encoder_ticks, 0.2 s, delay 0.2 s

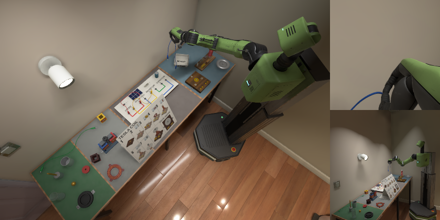R joints 22 55 120 -111 58, 471 -505 374, 16 -39 -91, 39 -82 42, 0, tips 18 39 107, 19 50 108, 6 45 63, -10 43 56. Torso joints 722. Base. Camera 702 442 1238, -9 -43 -90, -98 18 1
2294,2670,3419,786,2707,0,18,39,107,19,50,108,6,45,63,-10,43,56,722,0,0,2048

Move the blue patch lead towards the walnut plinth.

2364,2558,3471,827,2588,0,21,60,92,24,32,92,6,45,63,-10,42,56,722,0,0,2048
